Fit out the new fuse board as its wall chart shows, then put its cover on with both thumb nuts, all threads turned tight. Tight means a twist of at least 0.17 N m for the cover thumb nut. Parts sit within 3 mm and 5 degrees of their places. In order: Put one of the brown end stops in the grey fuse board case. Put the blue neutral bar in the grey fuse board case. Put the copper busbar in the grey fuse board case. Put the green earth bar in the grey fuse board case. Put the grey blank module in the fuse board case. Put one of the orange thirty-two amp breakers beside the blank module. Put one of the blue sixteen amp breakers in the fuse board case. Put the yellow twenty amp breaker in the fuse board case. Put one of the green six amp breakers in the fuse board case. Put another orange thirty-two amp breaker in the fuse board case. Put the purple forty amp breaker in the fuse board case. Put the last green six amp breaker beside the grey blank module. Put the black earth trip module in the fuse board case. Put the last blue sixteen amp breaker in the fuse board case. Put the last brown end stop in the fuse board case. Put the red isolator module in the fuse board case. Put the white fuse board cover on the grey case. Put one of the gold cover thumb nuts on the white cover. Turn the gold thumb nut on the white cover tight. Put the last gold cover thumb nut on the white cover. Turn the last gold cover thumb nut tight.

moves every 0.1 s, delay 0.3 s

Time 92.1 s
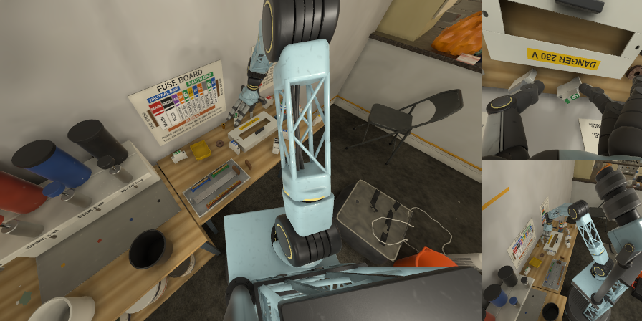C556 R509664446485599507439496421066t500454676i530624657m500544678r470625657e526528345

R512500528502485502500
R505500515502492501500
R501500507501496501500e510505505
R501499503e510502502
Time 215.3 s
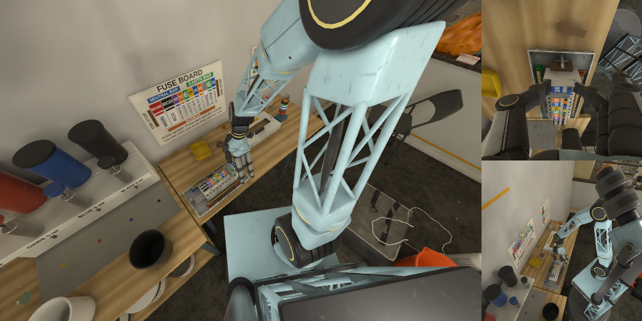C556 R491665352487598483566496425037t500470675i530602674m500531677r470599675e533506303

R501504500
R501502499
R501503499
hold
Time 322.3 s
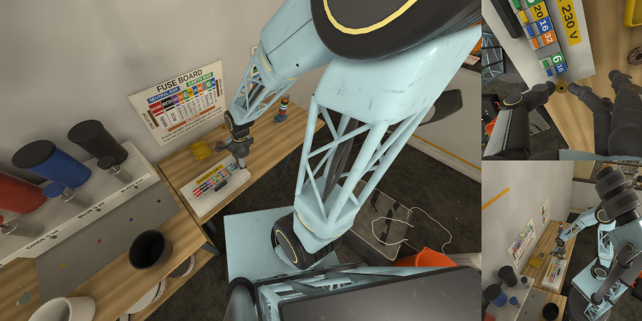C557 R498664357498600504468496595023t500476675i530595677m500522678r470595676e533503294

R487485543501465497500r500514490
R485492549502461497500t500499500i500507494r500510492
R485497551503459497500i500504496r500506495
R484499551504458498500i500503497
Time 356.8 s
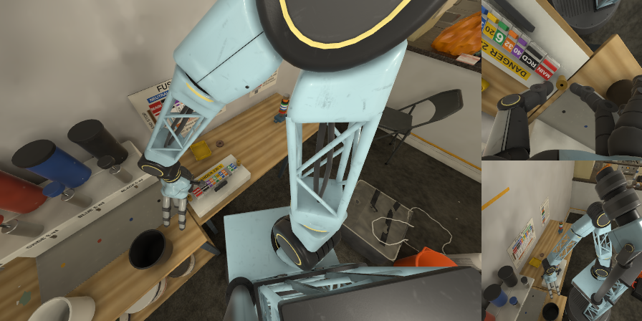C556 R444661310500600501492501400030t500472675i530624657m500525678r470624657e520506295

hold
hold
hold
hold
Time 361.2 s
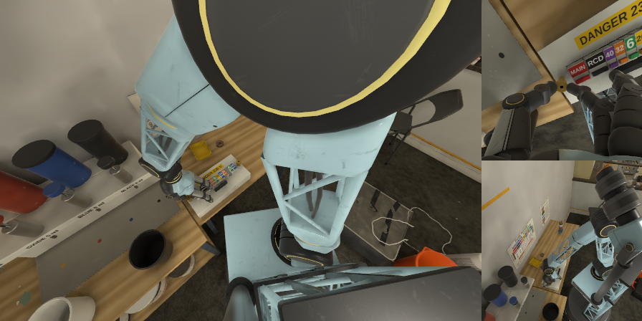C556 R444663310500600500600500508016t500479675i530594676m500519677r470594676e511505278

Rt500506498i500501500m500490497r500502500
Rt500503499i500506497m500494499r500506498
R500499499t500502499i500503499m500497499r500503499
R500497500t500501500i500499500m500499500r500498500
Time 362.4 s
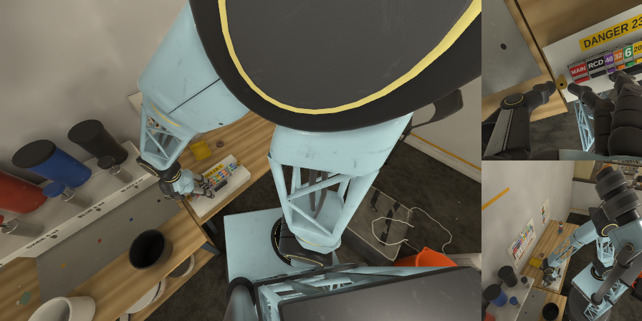C556 R444661310500600500593500537023t500476676i530603672m500523678r470603672e513505278

R501500499500454500500m500501500r500509493
R501500500500455500500r500505496
R501500500500455500500i500502498
R500500500499455500500r500501499
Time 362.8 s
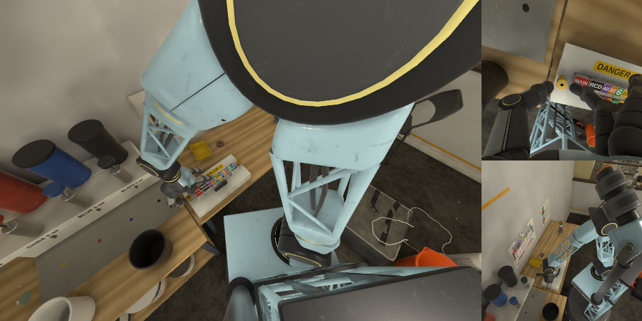C556 R444661310500600501551499586030t500472676i530622659m500525678r470621660e514505279

R500500500499455500500
R501500501500454500500
R501500500500454500500
R501499500500455500500
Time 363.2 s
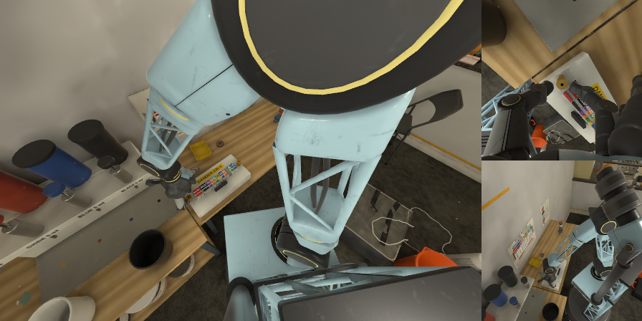C556 R444661310500600500488500599030t500472676i530624657m500526678r470624657e515505282

R500499500500455500500
R500500500500455500500
R500500500500455500500
R500500501500454500500
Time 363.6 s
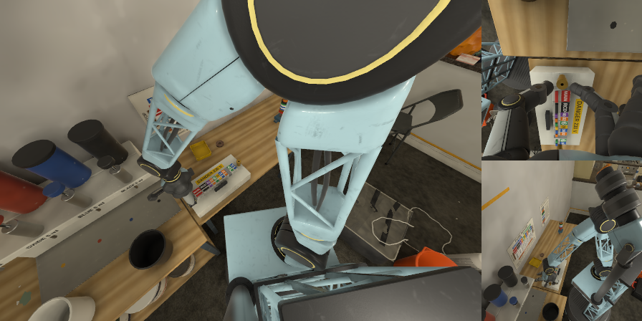C556 R444661310500600500429500571030t500472676i530624657m500526678r470624657e516505284

R501500501500454500500
R501500500500455500500
R500500500500455500500
R500500500500455500500e500500504
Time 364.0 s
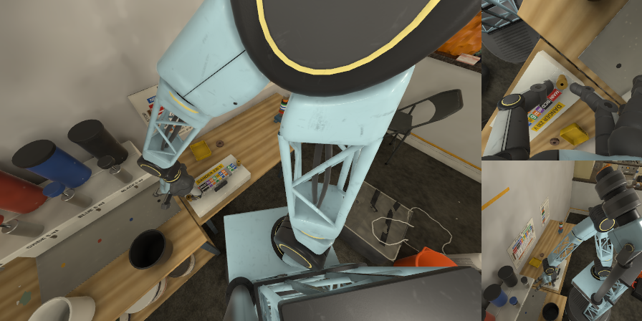C556 R444661310500600501401500512030t500472676i530624657m500526678r470624657e517505286

R500500501500455500500
R500500500500455500500
R500500501500454500500
R500500501500454499500
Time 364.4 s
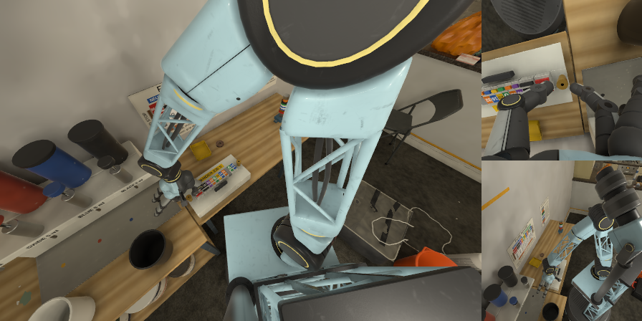C557 R444661310500600501414500450030t500472676i530624657m500526678r470624657e518505288

R500499500500455500500
R500499500500455500500
R500500500500455500500
R499500500500455500500
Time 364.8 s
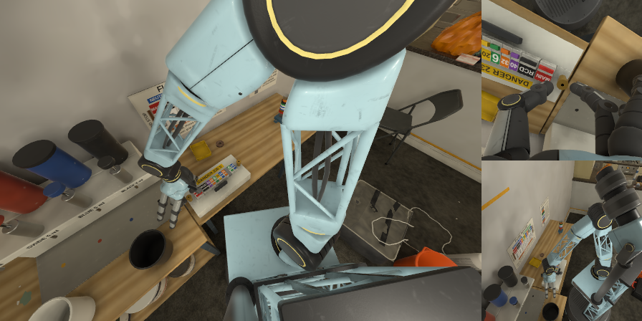C556 R444661310500600500463501407030t500472676i530624657m500526678r470624657e518505291

R499501500500454500500
R500502500500453500500e501502508
R500503500500456500500
R500502500500472500500
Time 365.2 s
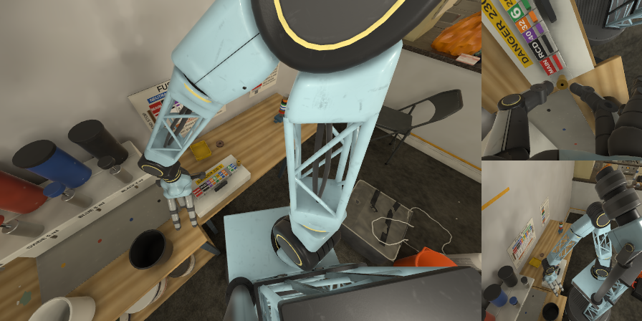C556 R444661310500600501527501404030t500472676i530624657m500526678r470624657e520506295

hold
hold
hold
R500503500500500500500t500503500m500497500
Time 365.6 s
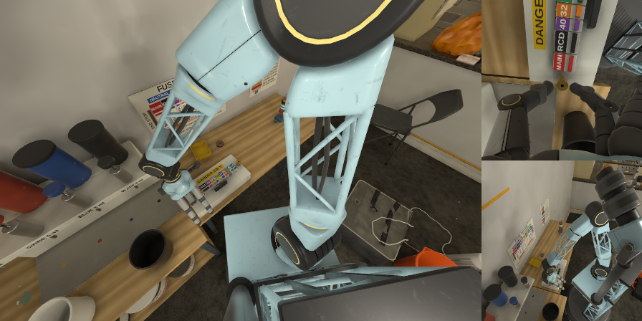C556 R444662310500600501571500429030t500472676i530625657m500526678r470624657e520507298

R501505500t500505500m500496500
R501504500m500496500
Rt500505500m500496500
R500500500500502500500t500505500m500495500
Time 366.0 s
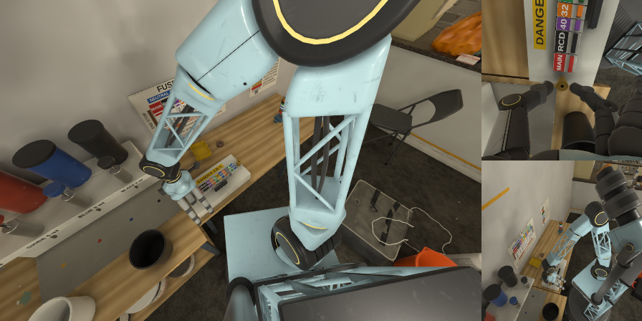C556 R444663310500600501571500429028t500473676i530625657m500524678r470624657e520507299

R500500501500507500500t500505500m500500501
R500500501500523500500t500502499i500500501m500497499
R501500500500538500500t500504498i500496504m500490496r500495504
R500501499500546500500t500507497i500493506m500484494r500493506
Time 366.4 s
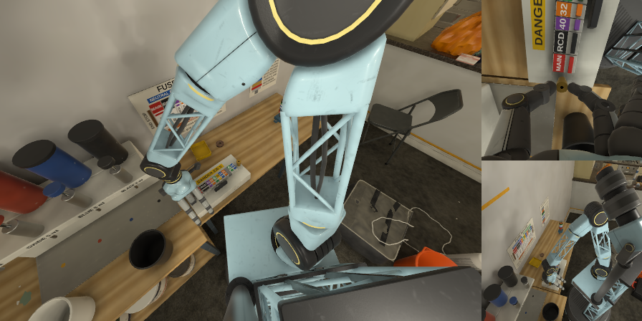C556 R444664310500600500569500428020t500478676i530625657m500521678r470624657e519507299

R500500500500547500500i500493506r500493506
R500500500500547500500t500508497i500492506m500485494r500492506
R500500501500546500500i500492506m500485495r500492506
R500500501500546500500i500492506r500492506
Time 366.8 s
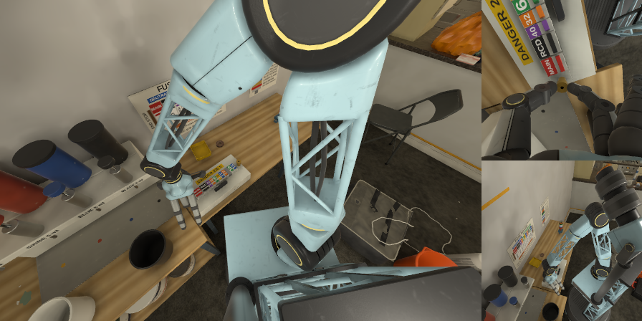C556 R444664310500600500522500403018t500479675i530620661m500520678r470620661e518507296

R500500501500546500500i500492505r500492505
R500500501500546500500i500492505r500492505
R500500501500545500500i500492505r500493504
R500500501501545500500i500492505r500493504
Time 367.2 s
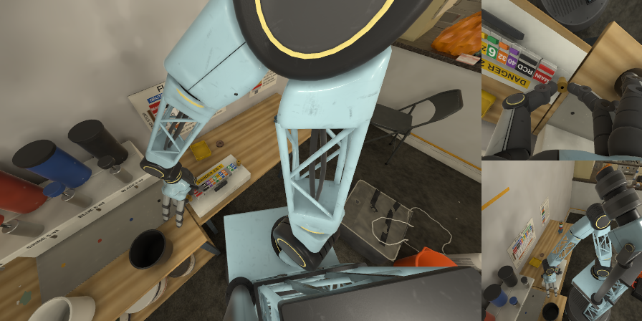C556 R444664310500600500457500410017t500480675i530611668m500520678r470611668e517506293

R500500501501545500500
R500500501500545500500r500495502
R500500501500546500500
R500500501500546500500m500485494r500497501
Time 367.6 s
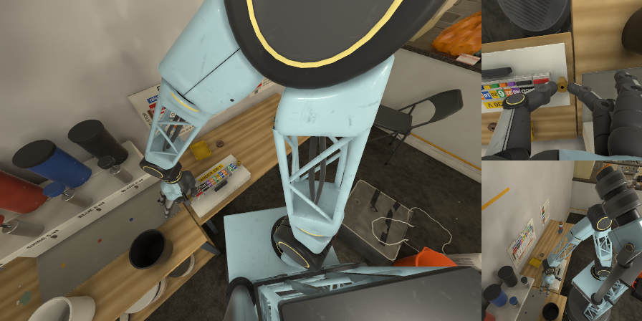C556 R444664310500600501411500454017t500480675i530602674m500520678r470602673e515506290

R501500501500545500500r500496501
R501500501500545500500
R501500501501545500500
R501500501501546500500
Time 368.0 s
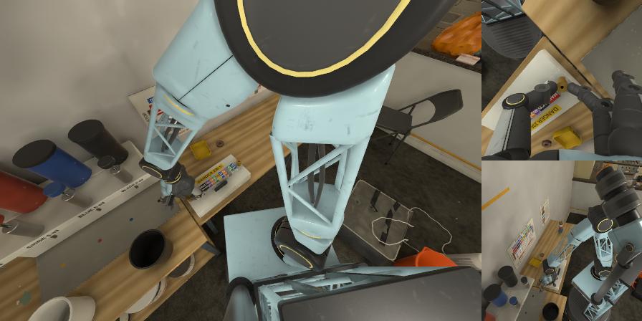C556 R444664310500600500402500519017t500480675i530599675m500520678r470597675e514506287

R501500501500546500500
R501500501500545500500
R501500501500545500500
R501500500500546500500
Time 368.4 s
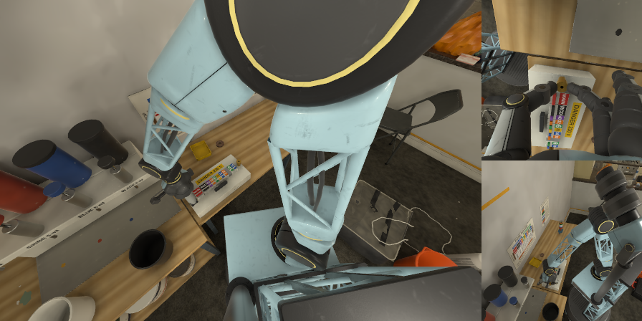C556 R444664310500600500433500575017t500480675i530599675m500520678r470594676e513505285

R501500500500546500500
R501500500500545500500
R501500500501545500500
R501500500501545500500e495501490
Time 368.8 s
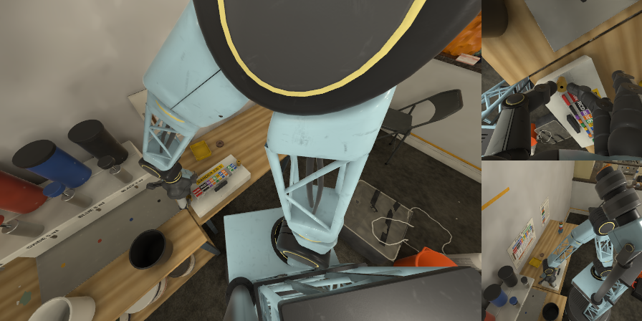C556 R444664310500600500493500600017t500479675i530599675m500519677r470594676e512505282

R500500500500545500500
R500500500500545500500
R500500500500546500500
R500500500500546500500
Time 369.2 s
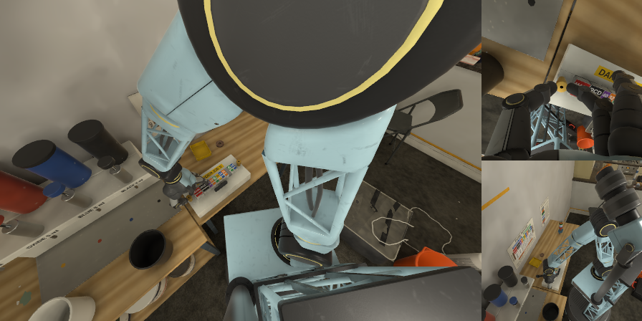C556 R444664310499600500555500584017t500479675i530599675m500519677r470594676e511505279

R500500500500546500500
R500501500500540500500t500506498i500500499m500490497r500501500
R500502499500524500500t500503499i500503498m500494498r500506498
Rt500502500i500506496m500495499r500510496
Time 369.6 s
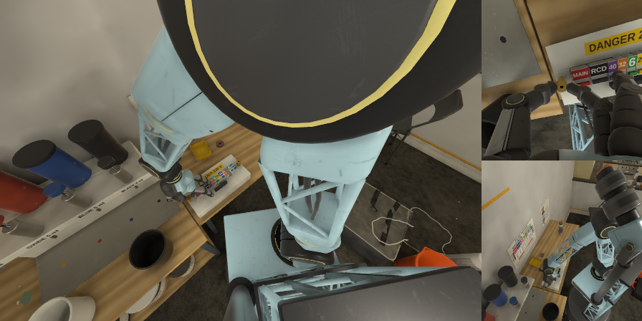C556 R444663310499600500595500533016t500480675i530599675m500519677r470594676e510506276

Ri500507496r500511495
Ri500507496r500509495
R499501500t500501499i500503498m500497499r500503498
R499498499t500501500i500498501m500499500r500496502
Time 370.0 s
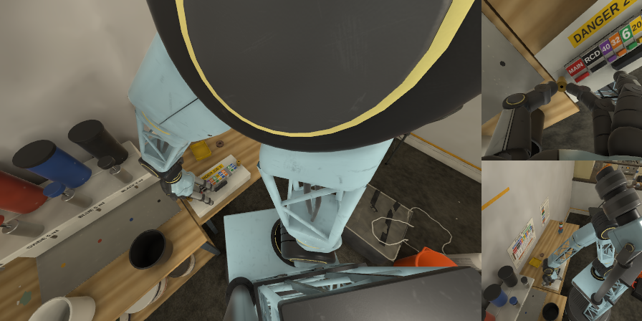C556 R444663310500600500600500503014t500481675i530603672m500518677r470601673e510506275

R499496499500494500500t500499500i500495503m500501500r500494503
R499495499500477500500
R500496500500462500500t500498500m500501500
R501498500500455500500t500493501i500510494m500506501r500511494
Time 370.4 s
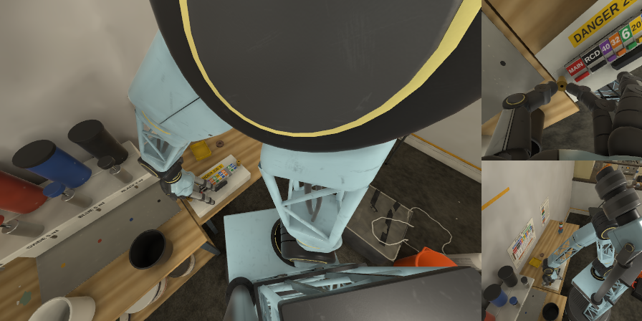C556 R444662310500600500600500504014t500481675i530605671m500518677r470605671e510505275

R501499500500455500500t500493501i500516489m500506501r500517489
R500500500500456500500t500494501i500516489m500506501r500516489
R500500500500456500500t500496500i500512491r500512491
R501500500500456500500i500508494r500508494
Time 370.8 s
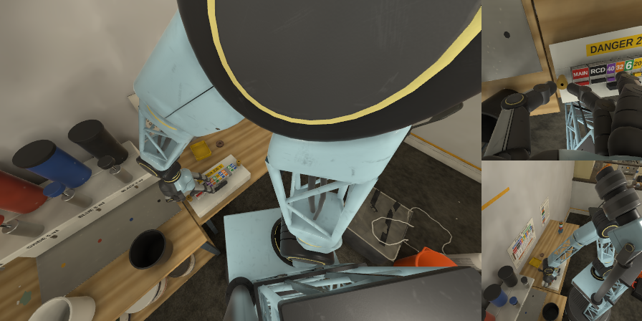C556 R444661310500600500584500554021t500477675i530608670m500521677r470607670e512505276

R501500500500456500500r500505496
R501500500500456500500t500499500i500502498r500502498
R500500500500456500500
R501500500500456500500i500502498
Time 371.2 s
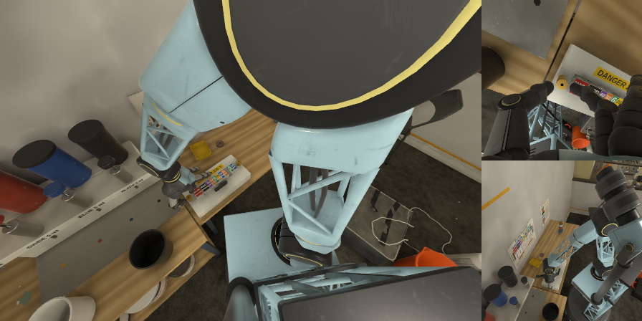C556 R444661310500600501536500593030t500472676i530623658m500525678r470623658e513505279

R501500500500456500500r500503497
R501500500500456499500i500504496
R500500500500456499500e500501502
R500500500499456500500
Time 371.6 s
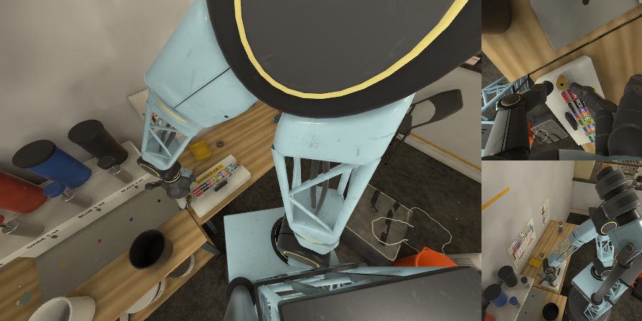C556 R444661310500600501473499596030t500472676i530622660m500525678r470622660e514505281

R500501500499456500500
R501503501500456500500i500504496
R501503501500469500500i500503497
R501501500500486500500
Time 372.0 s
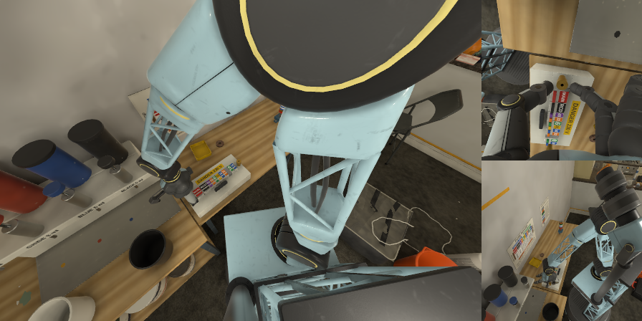C556 R444661310500600500421500561030t500472676i530622659m500525678r470622659e515505282

R500500500
R500500500
Rr500503498
R501503500500500502500t500504500m500496500
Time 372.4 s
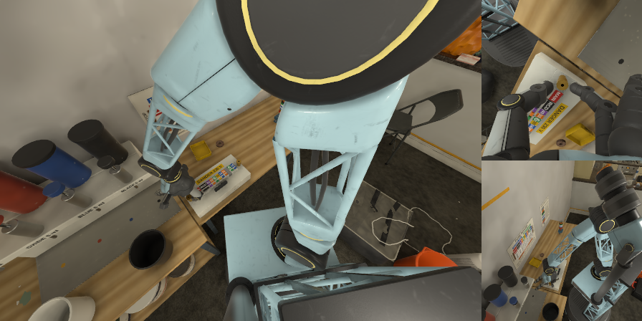C556 R444662310500600500404500528030t500472676i530621660m500525678r470622659e515505284

R501508499501500504500
R501508500t500504500m500495500
R501504500501500502500t500504500m500499500
Rt500504500m500501500
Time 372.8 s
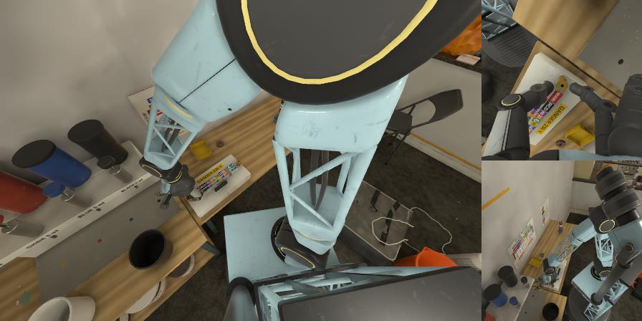C556 R444663310498600500404498529027t500473676i530621660m500524678r470624658e515505284

Rt500504500m500501500
R500500500500502500500t500504500
R500500500500504500500t500501500m500496499
R500500500500512500500t500515493i500501499m500474489r500496504
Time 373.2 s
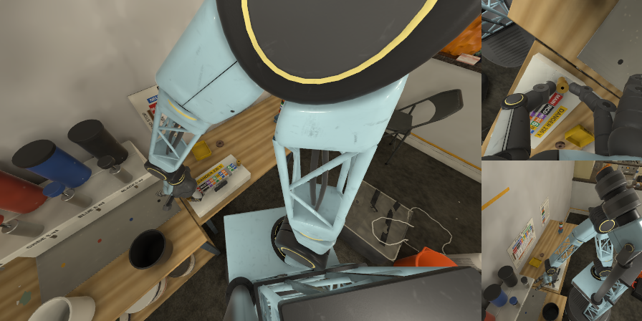C556 R445665310496600502404495529022t500478676i530621660m500523678r470624657e515505284

R500500500500520500500t500529485i500498502m500455475r500493506
R500500499500526500500t500536479i500494505m500447465r500493506
R500499499500527500500t500535480i500492506m500448466r500492506
R499499499500520500500i500492506r500492506
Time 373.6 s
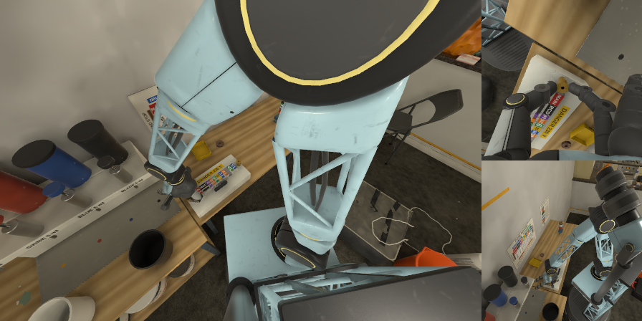C556 R445665310496600502408495540018t500480675i530620661m500521677r470623658e515505284

R499499500t500534481i500494504r500492506
R500499500500503500500i500494504r500492505
Ri500495503r500492505
Ri500494503r500492505
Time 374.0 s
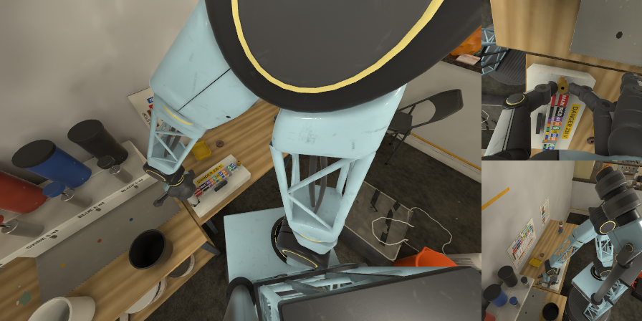C556 R445665310497600503425495566017t500481674i530612668m500521677r470613666e514505282

Ri500495503r500492505
R499499500500509500500i500495503
R499499499500520500500i500495503
R499499499500528500500
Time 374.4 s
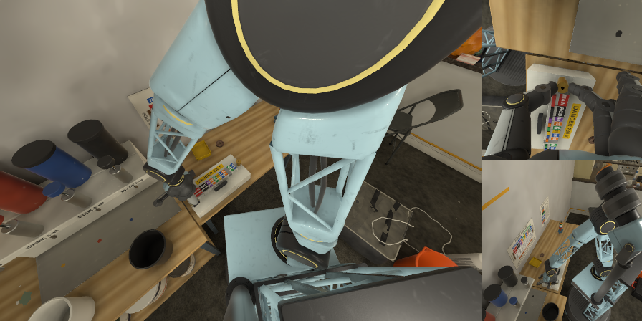C556 R445665310497600503425495566017t500481674i530605672m500521677r470604672e514505282

R498499499500530500500
R497499499500522500500
hold
hold
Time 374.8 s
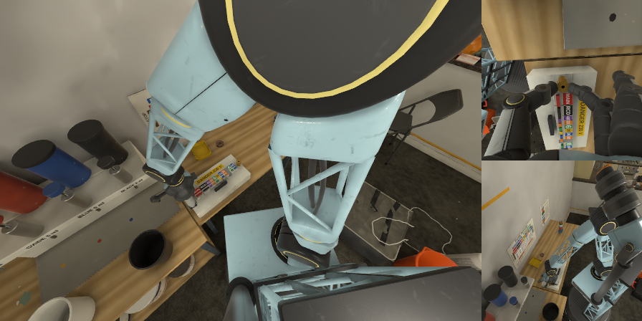C557 R445665310498600504446495584016t500481674i530600675m500520677r470599675e513505281

R496499499t500531484m500453472
Rt500515494m500477490
Rt500499500m500499500
R496499499500501501500m500500501
Rm500501500
R499499499t500500499
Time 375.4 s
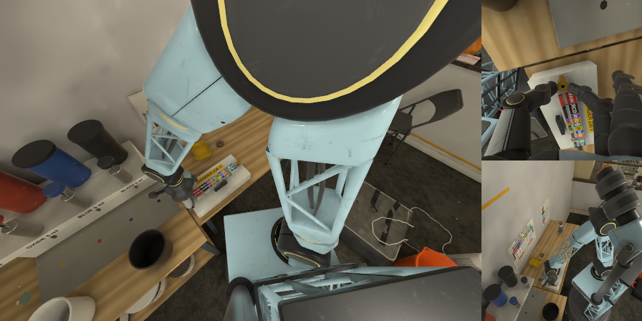C556 R445665310499600504458496591016t500481675i530599675m500520677r470599675e512505281

R500492500t500499499m500501499
R500482500t500494500i500505497m500505499r500505497
R501468500t500488501i500514491m500509500r500514491
R501457499t500486501i500519487m500512501r500515491
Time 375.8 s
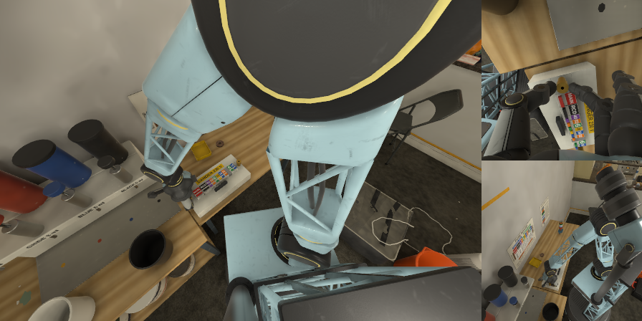C556 R444665310498600504459495591021t500478675i530599675m500523678r470599675e513505280

R503450498t500486501i500517487m500512501r500515490
R506448497t500487501i500512491m500512501r500513490
R509448497t500487500i500507494m500512500r500508493
R512450496t500487500i500504497m500512500r500506495
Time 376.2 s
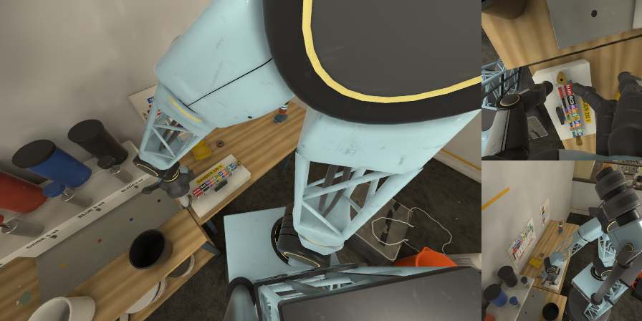C556 R444653310498600504459495591038t500469675i530611668m500530678r470610668e523502277

R510461496t500489500i500502498m500510500r500504496
R507475497m500506500
R503489499r500504496
Rr500503497
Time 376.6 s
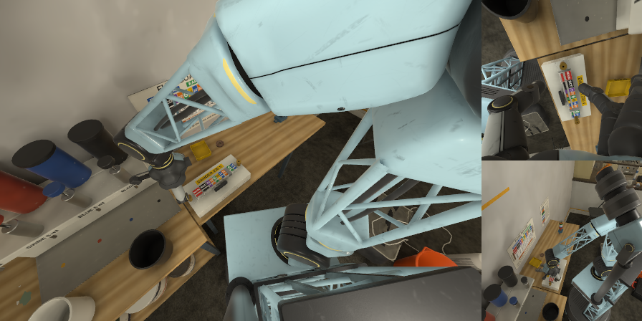C556 R448631308497600505459495591067t500455676i530623658m500545678r470620661e540500270

hold
hold
Rr500503497
hold
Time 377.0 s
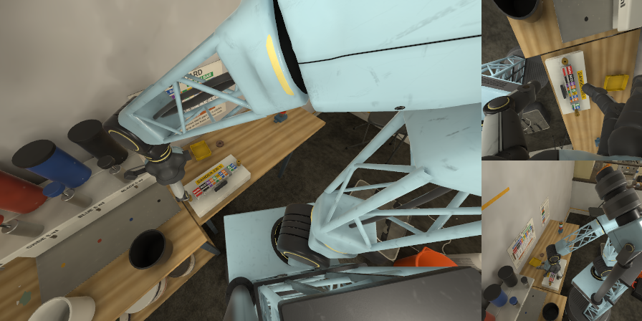C556 R450625307498600504459495591079t500448676i530624657m500550678r470621660e546500268

hold
Rr500503497
hold
Rr500503497
Rr500507494
hold
Rr500508493
Rr500503497
